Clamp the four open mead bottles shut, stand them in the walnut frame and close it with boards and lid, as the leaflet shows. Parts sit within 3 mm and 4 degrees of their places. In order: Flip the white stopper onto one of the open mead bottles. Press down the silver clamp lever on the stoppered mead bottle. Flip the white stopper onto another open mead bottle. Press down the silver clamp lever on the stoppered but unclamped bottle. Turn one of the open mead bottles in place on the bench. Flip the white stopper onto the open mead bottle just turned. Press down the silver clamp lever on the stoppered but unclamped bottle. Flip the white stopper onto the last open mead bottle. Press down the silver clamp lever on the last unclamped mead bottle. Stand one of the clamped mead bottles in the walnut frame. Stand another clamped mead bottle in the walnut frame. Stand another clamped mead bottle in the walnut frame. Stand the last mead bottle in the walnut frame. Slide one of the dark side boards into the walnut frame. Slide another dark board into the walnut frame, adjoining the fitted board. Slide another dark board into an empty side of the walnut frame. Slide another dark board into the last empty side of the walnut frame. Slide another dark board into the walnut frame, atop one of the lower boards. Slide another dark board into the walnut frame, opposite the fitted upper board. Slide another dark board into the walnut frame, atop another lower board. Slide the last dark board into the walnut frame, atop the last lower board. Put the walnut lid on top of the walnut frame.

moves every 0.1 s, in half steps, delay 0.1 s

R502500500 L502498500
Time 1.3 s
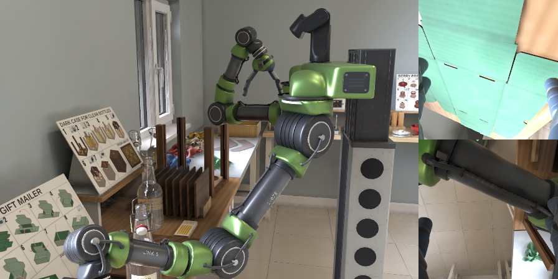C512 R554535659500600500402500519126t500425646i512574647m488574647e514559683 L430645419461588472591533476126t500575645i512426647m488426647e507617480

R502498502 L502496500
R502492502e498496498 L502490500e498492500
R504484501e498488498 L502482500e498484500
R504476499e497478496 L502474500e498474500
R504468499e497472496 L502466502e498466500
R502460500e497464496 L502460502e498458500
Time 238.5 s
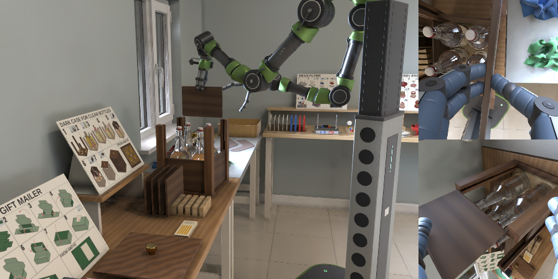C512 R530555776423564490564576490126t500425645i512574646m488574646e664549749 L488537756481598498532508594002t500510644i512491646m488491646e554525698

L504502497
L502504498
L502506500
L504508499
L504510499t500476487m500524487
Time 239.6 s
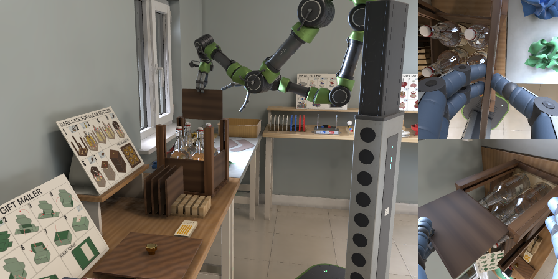C512 R530555776423564490564576490126t500425645i512574646m488574646e664549749 L488540756481598498532508594002t500510644i512491646m488491646e555527697

L504550501
L504558501
L504566501
L504574501
L504586501
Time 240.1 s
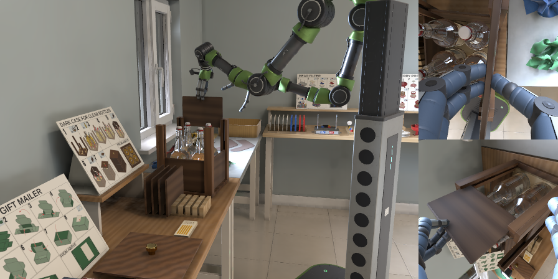C512 R530555776423564490564576490126t500425645i512574646m488574646e664549749 L489551756481598498532508594002t500510644i512491646m488491646e558530695

L504602499
L504612499
L504618499
L504620499
L504622499
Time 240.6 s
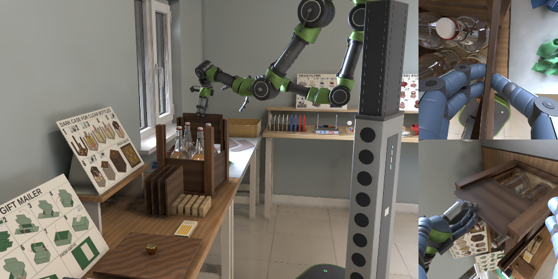C512 R530555776423564490564576490126t500425645i512574646m488574646e664549749 L489574757481598497532509594002t500510644i512491646m488491646e563534692

L504620497
L504618497
L504612497
L504602499
L502582500
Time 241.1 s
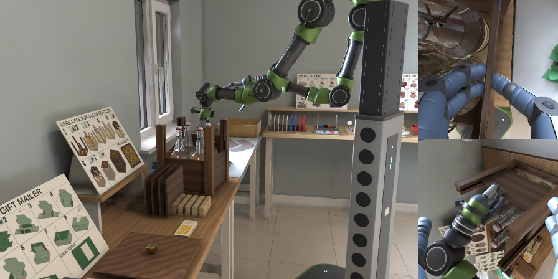C512 R530555776423564490564576490126t500425645i512574646m488574646e664549749 L489604756481598497532509594002t500510644i512491646m488491646e563534692

L502560500
L504540499
L504526499
L504514499
hold
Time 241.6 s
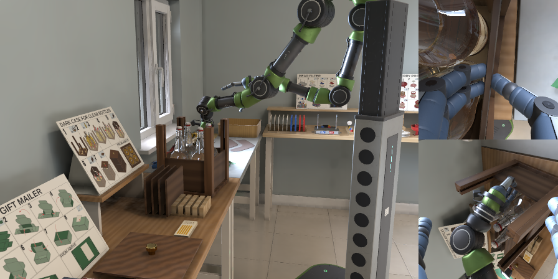C512 R530554776423564490564576490126t500425645i512574646m488574646e664549749 L489616757481598498532508594002t500510644i512491646m488491646e561532693

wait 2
Lt500488495i500512494m500513494
Lt500501500i500501500m500501500
Lt500501500i500499500m500499500
L502500500t500502500i500497500m500497500
Lt500502500i500497500m500497500
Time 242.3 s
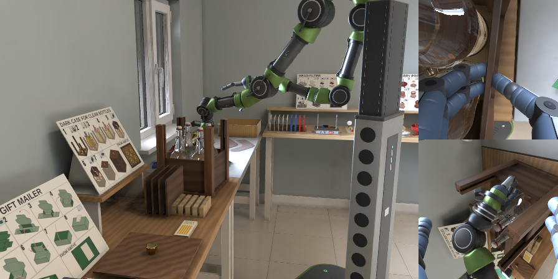C512 R530554776423564490564576490126t500425645i512574646m488574646e664549749 L489616757481598498532508594006t500512644i512490646m488490647e561532693

Li500497500m500497500
Lt500502500
Li500498500m500497500
Lt500502501i500498500
Lt500502501i500498500m500498500
L504486499
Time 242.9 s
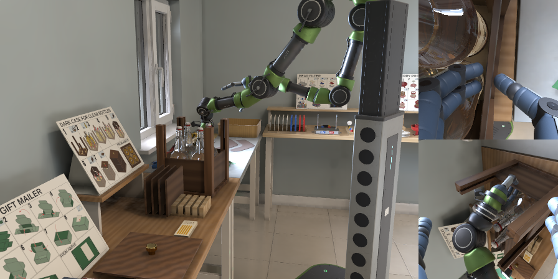C512 R530554776423564490564576490126t500425645i512574646m488574646e664549749 L489617757481598498532508594014t500516645i512485646m488485647e561532694

L504466497
L502436500t500501500
L502406500
L502380500
L502364500
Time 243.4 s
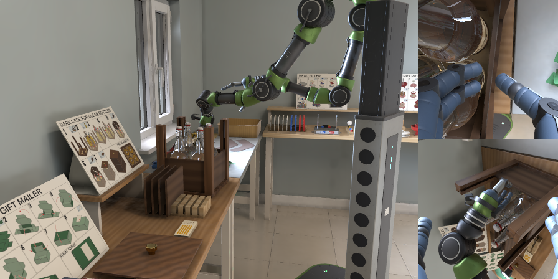C512 R530554776423564490564576490126t500425645i512574646m488574646e664549749 L489602757481598498532508594016t500517645i512484646m488484647e564535691

L495366481500488500500
L484380446498468500500
L469406408498450500500
L459430381500442502500
L452458366500442502500
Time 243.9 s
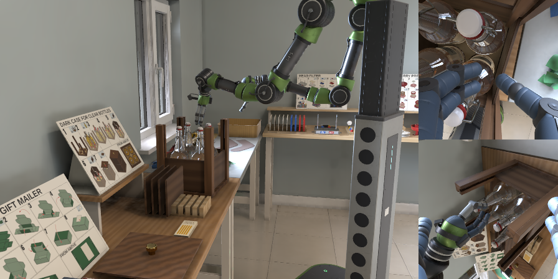C512 R530555776423563490564576490126t500425645i512574646m488574646e664549749 L484578744481598493508508599016t500517645i512484646m488484647e566538685

L451478360502442502500
L450496359502442502500
L454506358502442502500
L458518357500444502500
L463526358500444502500
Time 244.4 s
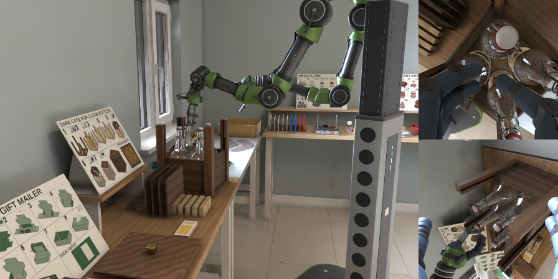C512 R530555776423564490564576490126t500425645i512574646m488574646e664549749 L473577712485598488465506593016t500517645i512484646m488484647e568541674

L467536358500442502500
L471544359501440504500
L473552363503440504500
L476558364503440504500
L476564366503438504500
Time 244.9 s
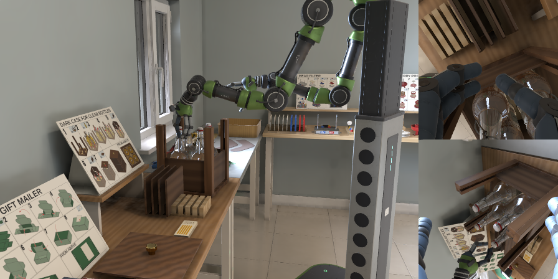C512 R530554776423564490564576490126t500425645i512574646m488574646e664549749 L466587681490598484427504568016t500517645i512484646m488484647e570543666

L477568370501438504500
L480572378501438504500
L483576391501442504500
L487574417503452504500
L494566452501470504500
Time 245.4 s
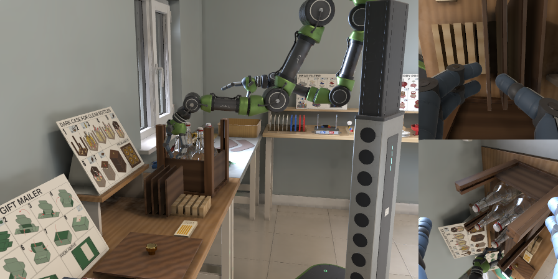C512 R530554776423564490564576490126t500425645i512574646m488574646e664549749 L461604655496599483404501529016t500517645i512484646m488484647e567542660

L498546480501486504500
hold
L504506499
hold
hold
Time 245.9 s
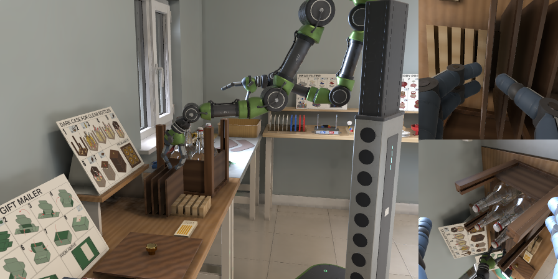C512 R530554776423564490564576490126t500425645i512574646m488574646e664549749 L461610652496599483403500523016t500517645i512484646m488484647e566541660

hold
L504508501
L504518501498500500500
L504526501
L504528501
L504528501
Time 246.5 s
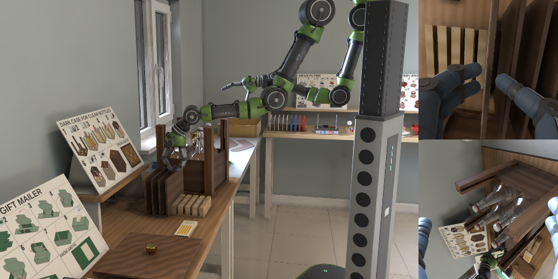C512 R530555776423564490564576490126t500425645i512574646m488574646e664549749 L461613652496598483403500523016t500517645i512484646m488484647e566541660

L504526499
hold
L502506500
hold
hold
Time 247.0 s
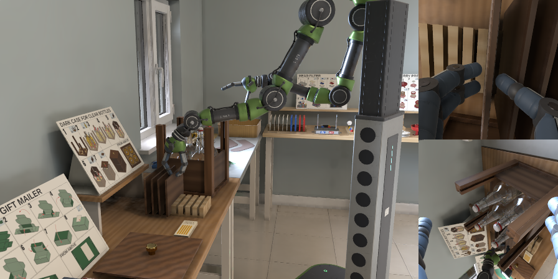C512 R530554776423564490564576490126t500425645i512574646m488574646e664549749 L461618652496598483403500523016t500517645i512484646m488484647e565541660

hold
Lt500496500i500504500m500505500
hold
Lt500496500i500504500m500505500
Lt500496500i500504500m500506500
Lt500496500i500504500m500505500
Lt500501500i500504500m500501499
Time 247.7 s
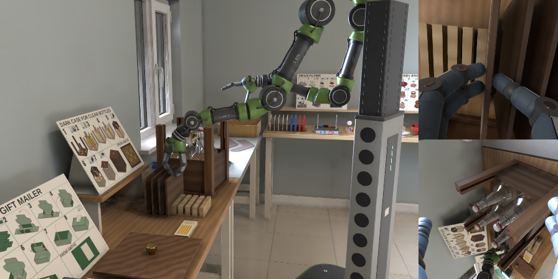C512 R530555776423564490564576490126t500425645i512574646m488574646e664549749 L461618652496598483403500523006t500513646i512489646m488490647e565541660

Lt500499500i500501500m500503499
Lt500487494i500508496m500511495
Lt500476487i500516492m500519491
Lt500470481i500522488m500524487
Lm500524487
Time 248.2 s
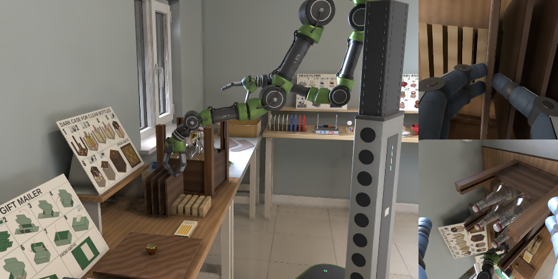C512 R530555776423564490564576490126t500425645i512574646m488574646e664549749 L461618652496598483403500523003t500511645i512491646m488491647e565541660

Lt500472483
hold
hold
hold
hold
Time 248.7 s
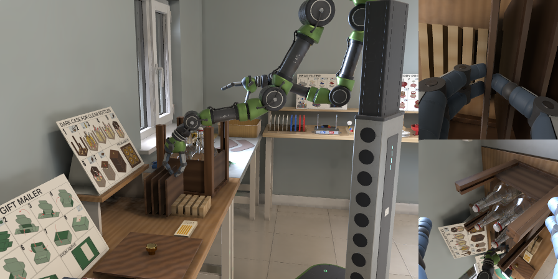C512 R530554776423564490564576490126t500425645i512574646m488574646e664549749 L461618652496598483403500523002t500510644i512491646m488492646e564541660

L502490500
L502478500
L502460500
L502438502
L505416507500500498500
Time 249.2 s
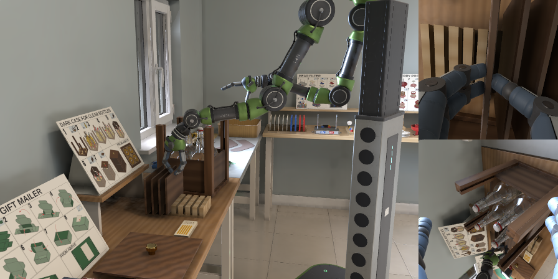C512 R530555776423564490564576490126t500425645i512574646m488574646e664549749 L461615652496598483403500523002t500510644i512491646m488492646e565541660

L513396514499500492500
L517382527498502490500
L522374543498504490500
L521372559499508492500t500473484i500522488m500525487
L517372570499512496500
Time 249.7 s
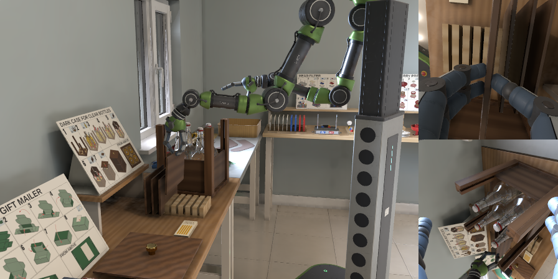C512 R530555776423564490564576490126t500425645i512574646m488574646e664549749 L463593656500598482403504524002t500510644i512491646m488491647e567542661

L512378581500518502500
L510384590503522506500
L509390596503526508500
L510394602505532507500
L513400605505536507500
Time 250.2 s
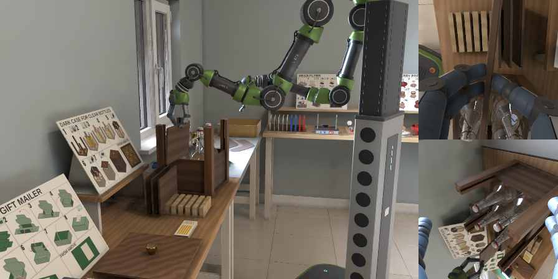C512 R530555776423564490564576490126t500425645i512574646m488574646e664549749 L465565676495598483408502539002t500510644i512491646m488492647e564540668

L517404609505540505500
L522412612505546503500
L529416615503552504500
L533424618500556502500
L539430619500560500500
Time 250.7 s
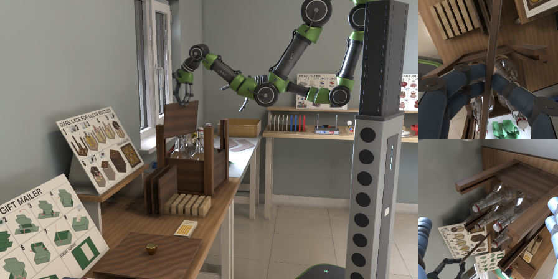C512 R530555776423564490564576490126t500425645i512574646m488574646e664549749 L469546701486598489427497568002t500510644i512491646m488492647e560537676

L544442620497564496500
L545454618495568497500
L545466616493570497500
L544478612493570497500
L544484610493568497500
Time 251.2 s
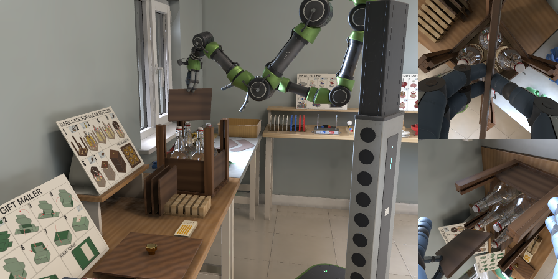C512 R530555776423564490564576490126t500425645i512574646m488574646e664549749 L478535727483598493469501595002t500510644i512491646m488492647e555531686

L544492608491568497500t500474485
L541494604491566497500
L540498600492564499500
L535502583494554499500
L527510558496540501500
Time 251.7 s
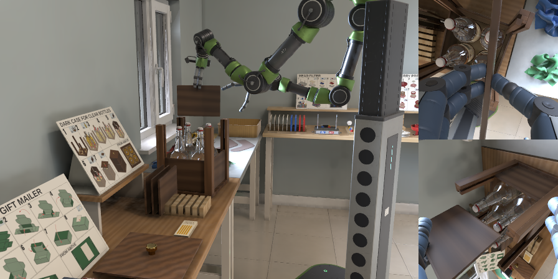C512 R530555776423564490564576490126t500425645i512574646m488574646e664549749 L485534749481598495515508599002t500510644i512491646m488492647e553526695

L516512532498522500500
L508508513500510500500
L505502503
hold
hold
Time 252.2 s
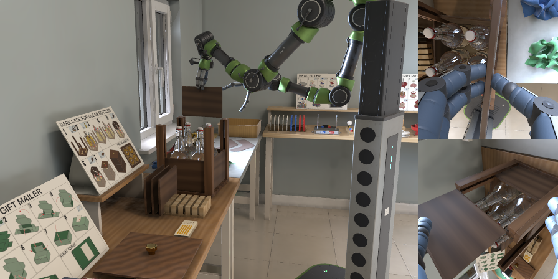C512 R530554776423564490564576490126t500425645i512574646m488574646e664549749 L488536757480598496533510594002t500510644i512491646m488492647e554524699

hold
L504498497i500523487m500525486
hold
L505498495
L505498495500498500500
L505498495
hold
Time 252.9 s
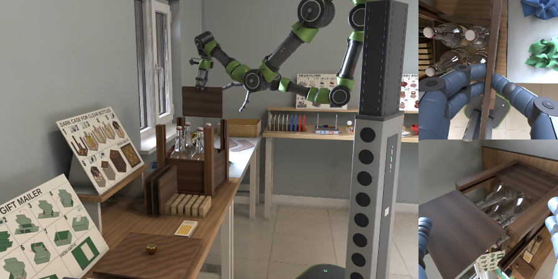C512 R530555776423564490564576490126t500425645i512574646m488574646e664549749 L489537757481598496533510594002t500510644i512491646m488492647e554525699

L504500497
L504502499
L504506499
L504508499
L504510499
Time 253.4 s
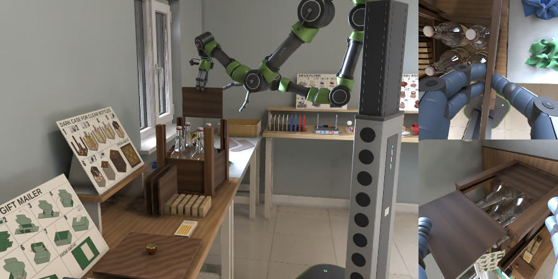C512 R530555776423564490564576490126t500425645i512574646m488574646e664549749 L489538756481598496532510594002t500510644i512491646m488492647e555526698

L504510499
L504506499
hold
hold
hold
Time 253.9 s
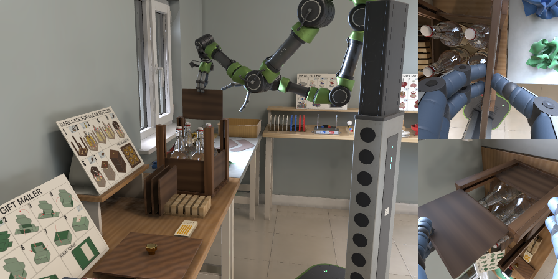C512 R530555776423564490564576490126t500425645i512574646m488574646e664549749 L489540756481598496532510594002t500510644i512491646m488492647e555526698

L502516500
L502536500
L502556500
L504566499
L504576499
L504584499
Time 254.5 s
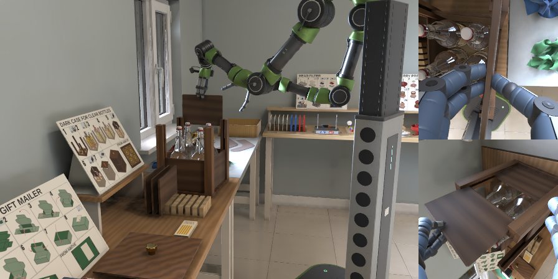C512 R530555776423564490564576490126t500425645i512574646m488574646e664549749 L489550757481598496532510594002t500510644i512491646m488492647e559530695

L502596500t500475486
L504602499
L504590499
L504570499
L504548499
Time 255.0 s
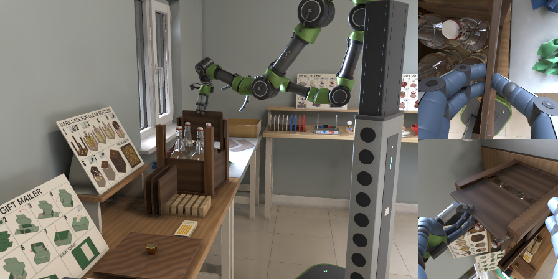C512 R530555776423564490564576490126t500425645i512574646m488574646e664549749 L489571757481598496532510594002t500510644i512491646m488492647e563534693

L504532497
L504518497
hold
hold
Lt500481490i500518490m500520490
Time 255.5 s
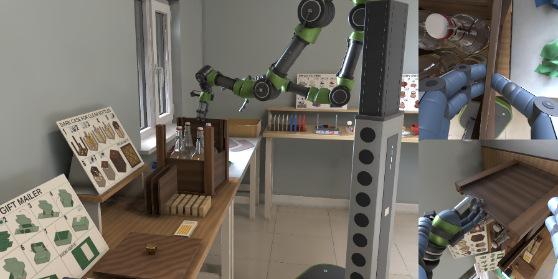C512 R530554776423564490564576490126t500425645i512574646m488574646e664549749 L489577757481598496532510594002t500510644i512491646m488492647e564534692

L502500500t500493497i500507497m500507497
Lt500501500i500499500m500499500
Lt500502500i500498500m500498500
Lt500503500i500497500m500497500
Lt500503500i500497500m500497500
hold
Li500497500m500496500
hold
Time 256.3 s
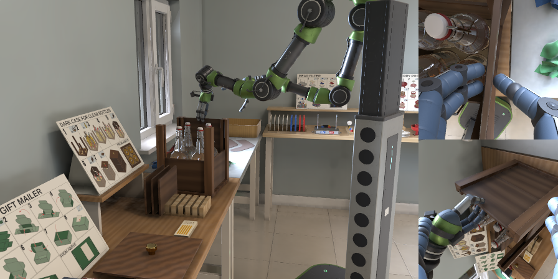C512 R530555776423564490564576490126t500425645i512574646m488574646e664549749 L489578757481598496532510594011t500515644i512487646m488487647e564534692

Lt500501501
L504494499t500502501i500498501
L502480500
L501462496500498500500i500499500
L494448479504486499500
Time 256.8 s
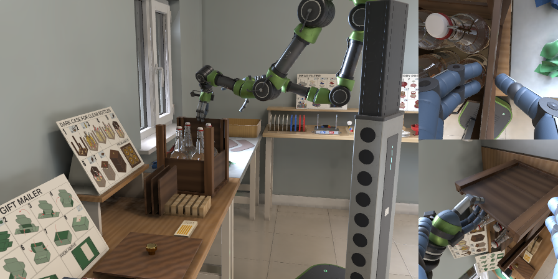C512 R530554776423564490564576490126t500425645i512574646m488574646e664549749 L489576757481598496532510594016t500517645i512484647m488484647e563534692

L488448453506470499500
L477464419508454499500
L466484390508444497500
L461506373508440497500
L458518367508440497500
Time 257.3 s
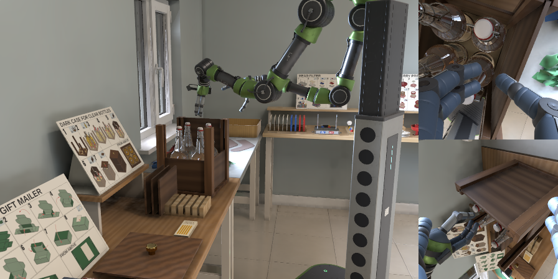C512 R530554776423563490564576490126t500425645i512574646m488574646e664549749 L484568742483598496504505600016t500517645i512484646m488484647e565538684

L458526369508442497500
L458532369506444497500
L459536371506444497500
L459538371506446497500
L459542373506446497500
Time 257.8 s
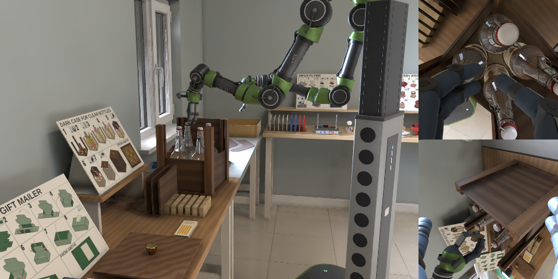C512 R530555776423564490564576490126t500425645i512574646m488574646e664549749 L474575712489599495461500592016t500517645i512484646m488484647e568541672

L461546375506446497500
L461548375504446497500
L462552377503448495500
L460554379503448495500
L460558379506446497500
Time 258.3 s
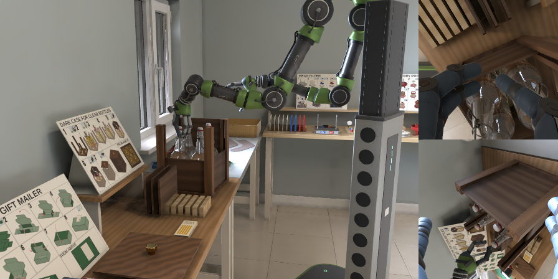C512 R530554776423564490564576490126t500425645i512574646m488574646e664549749 L465586685494600496427498568016t500517645i512484646m488484647e566541665

L461562383506446497500
L462566387505446495500
L466568400503448495500
L473570417503454495500
L484564446502468498500
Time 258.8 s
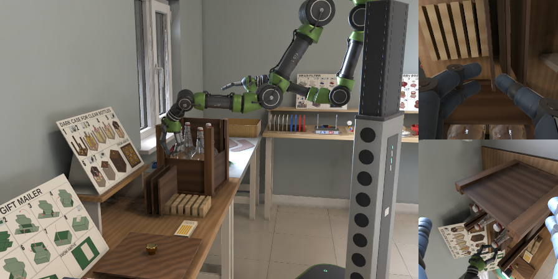C512 R530554776423564490564576490126t500425645i512574646m488574646e664549749 L456601660500600499406500533016t500517645i512484646m488484647e558537658

L491550473
L501530492500494502500
L502512500
hold
hold
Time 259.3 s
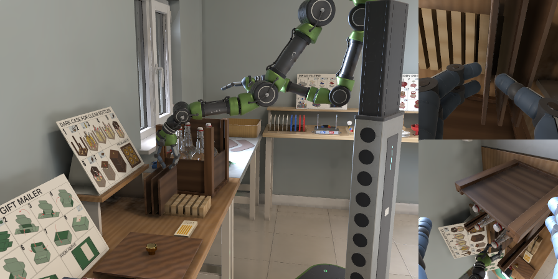C512 R530555776423564490564576490126t500425645i512574646m488574646e664549749 L454610655501600501403500523016t500517645i512484646m488484647e556536657

hold
L505512503
L505528503498502500500
L505538503
L502536502
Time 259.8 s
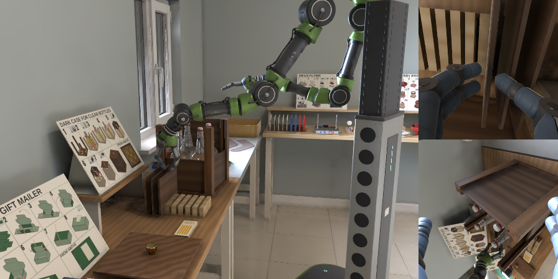C512 R530554776423564490564576490126t500425645i512574646m488574646e664549749 L454613655500600500403500524016t500517645i512484646m488484647e555535657

L502524502
hold
hold
L504498499
hold
R506498501 Lt500496500i500504500m500505500
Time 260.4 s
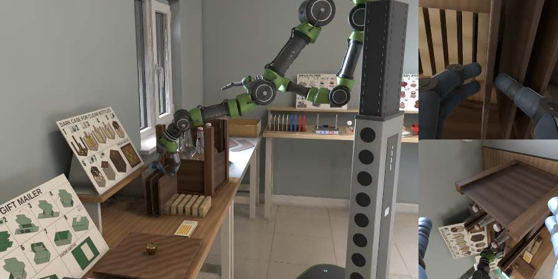C512 R530554776423564490564576490126t500425645i512574646m488574646e664549749 L454618655500600500403500524016t500517645i512484646m488484647e553534657

R518500511498502500500 Lt500495500m500506500
R533502525494504503500 Lt500495500i500504500m500506500
R556504543491510506500 Lt500495500i500504500m500506499
R575508558487512508500 Lt500497500i500504500m500503499
R589508565485516509500 Lt500501500i500505500m500501499
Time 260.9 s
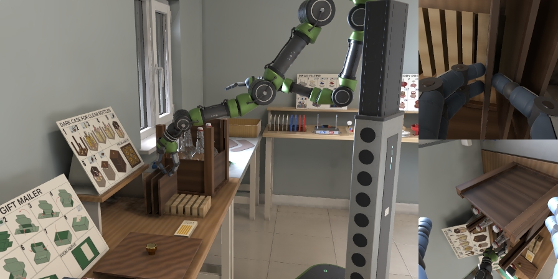C512 R536555781422562490562577485126t500425645i512574646m488574646e667549748 L454618655500600500403500524006t500512646i512489646m488490647e553534657

R589508565485516509500 Lt500494498i500503499m500506498
R575506556489514506500 Lt500482491i500511495m500514494
R554504541493510505500 L502494500t500471483i500519490m500522489
R532504523 L500484500t500470481i500522488m500524487
L498468502
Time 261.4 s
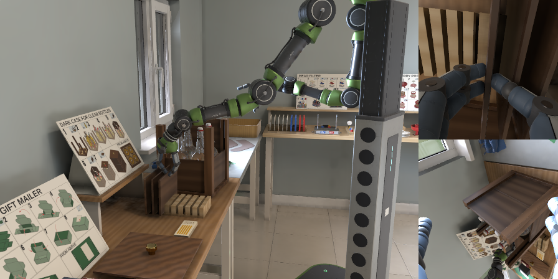C512 R552557793418556493556578472126t500425645i512574646m488574646e679550744 L454617655500600500403500524002t500510645i512491646m488491646e553534657

L500446502t500472483
R504498501 L503422504
L512398512499502496500
L521382525497504492500
L528372542497508492500
